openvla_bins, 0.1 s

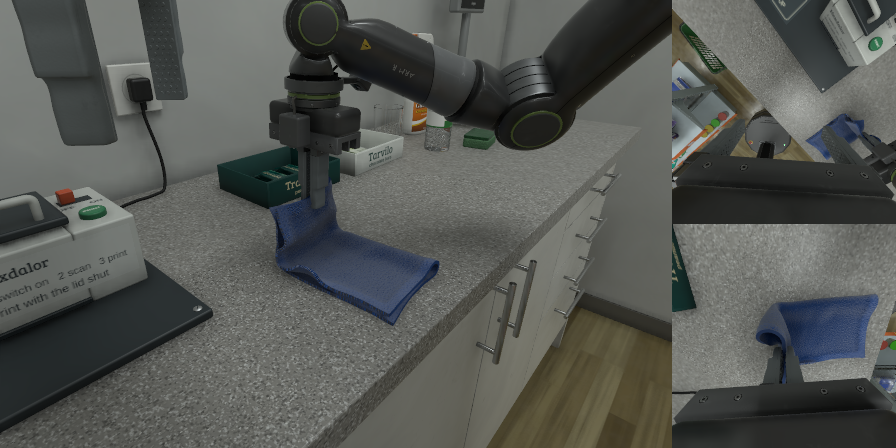R -30 -36 553, -3 90 44, 79 29 -55, 5. L -113 -73 236, 0 90 44, -5 -44 90, 110. Camera 299, 0 -90 -44

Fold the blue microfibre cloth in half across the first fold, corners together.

140 132 120 127 126 133 0 128 128 128 128 128 128 255
